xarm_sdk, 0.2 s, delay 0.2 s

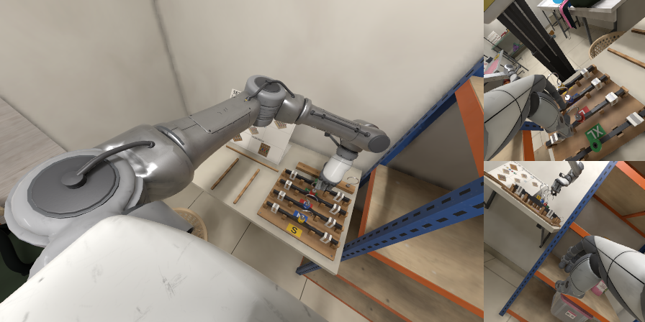R 98 -330 812, 49 5 -87, 87 7 50, 26, tips 15 30 134, 25 71 135, 6 72 136, -11 72 131. L 583 -35 1022, 16 -1 -99, 98 -7 16, 6, tips 17 -35 122, 18 -67 124, 7 -47 80, -11 -43 71. Base. Head 33 51. Camera 118 38 1593, 53 35 -78, 55 -84 0
right.set_servo_cartesian([98.4, -330.1, 811.7, 150.3, -0.4, 94.8])
right.set_gripper_position(210)
right.move_thumb(15.1, 29.6, 134.1)
right.move_index(25.1, 71.2, 135.3)
right.move_middle(6.5, 71.6, 135.5)
right.move_ring(-11.1, 72.1, 131.2)
left.set_servo_cartesian([583.4, -34.9, 1021.9, 170.8, -0.3, 86.1])
left.set_gripper_position(46)
left.move_thumb(17.1, -35.0, 122.0)
left.move_index(18.3, -67.0, 123.9)
left.move_middle(6.8, -46.7, 80.1)
left.move_ring(-10.9, -43.2, 70.9)
base.move(0.0, 0.0, 0.0)
head.move(33.1, 50.9)

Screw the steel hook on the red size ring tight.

right.set_servo_cartesian([98.1, -329.8, 811.5, 150.3, -0.4, 94.8])
right.set_gripper_position(211)
right.move_thumb(15.3, 30.1, 134.2)
left.set_servo_cartesian([585.2, -32.5, 1027.7, 171.2, 0.2, 142.4])
left.set_gripper_position(51)
left.move_thumb(17.1, -34.2, 122.1)
left.move_index(18.3, -66.5, 123.8)
left.move_middle(6.7, -46.8, 80.3)
left.move_ring(-10.9, -43.0, 70.7)
base.move(-0.1, 0.0, 0.0)
